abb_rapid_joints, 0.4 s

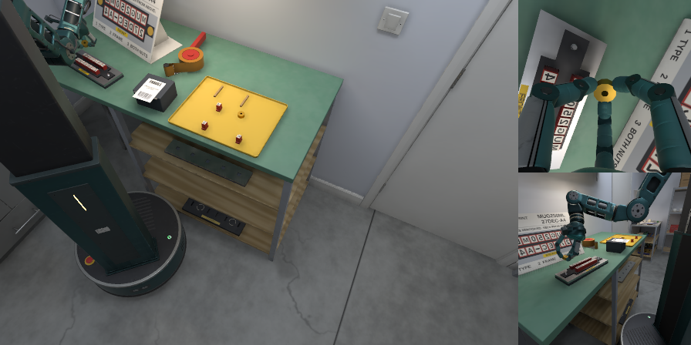R joints 20 21 86 34 -113 42, 543 -85 985, 45 -2 -89, 48 -84 25, 23, tips 0 -19 152, 17 10 152, -18 10 151. Torso joints 836. Base. Camera -836 -337 1836, 52 -22 -82, -33 -94 5
MoveAbsJ [19.7,21.5,85.6,33.6,-112.8,41.9], vmax, fine, tool0;
g_MoveTo 22.8;
Set_thumb [0.0,-19.1,151.5];
Set_index [17.0,9.8,151.9];
Set_middle [-17.5,10.1,151.3];
Set_torso [836.0];
Set_base [0.0,0.0,0.0];

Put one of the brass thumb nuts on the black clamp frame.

MoveAbsJ [11.6,35.1,60.2,38.2,-109.0,72.3], vmax, fine, tool0;
g_MoveTo 7.8;
Set_thumb [0.0,-12.4,148.7];
Set_index [11.0,6.8,149.1];
Set_middle [-11.6,4.2,148.3];
